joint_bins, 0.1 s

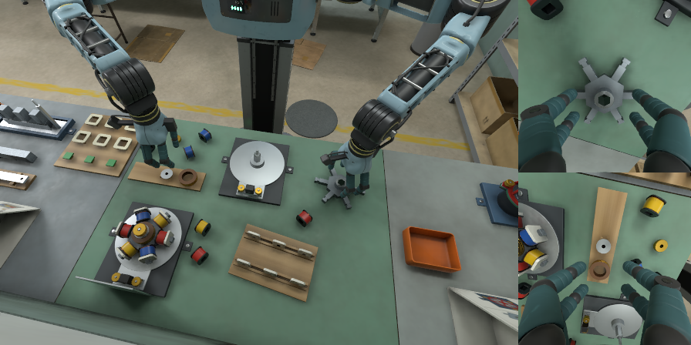R joints 94 39 -102 94 93 -80 -136, 501 -160 115, 0 0 -100, -98 -18 0, 48, tips 19 -32 131, 19 32 131, -19 32 131, -19 -32 131. L joints 100 64 -120 106 89 -68 64, 449 308 51, 0 0 -100, -92 -40 0, 73, tips 19 45 131, 19 -45 131, -19 -45 131, -19 45 131. Torso joints 686. Base. Camera 839 146 647, -52 -9 -85, -19 98 0

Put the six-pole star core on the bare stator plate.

128 128 128 128 128 128 128 111 128 128 128 128 128 128 128 128 128 128 128 128 124 126 127 126 126 132 128 169 128 128 128 128 128 128 128 128 128 128 128 128 128 128 128 128
